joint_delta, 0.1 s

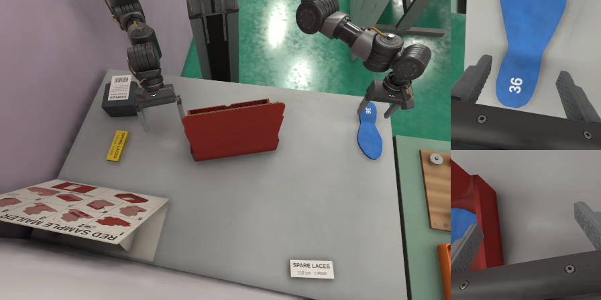R joints -10 8 -17 119 17 -71 0, 450 -225 122, 60 2 -80, 3 -100 0, 110. L joints 18 5 33 80 11 -93 -64, 492 479 55, 13 -5 -99, -33 -94 0, 78. Torso joints 916. Base. Camera 866 -50 798, -40 1 -92, 15 99 -6

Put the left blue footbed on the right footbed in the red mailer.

R498498504501494500502500 L502499499491500509501500 B500500500
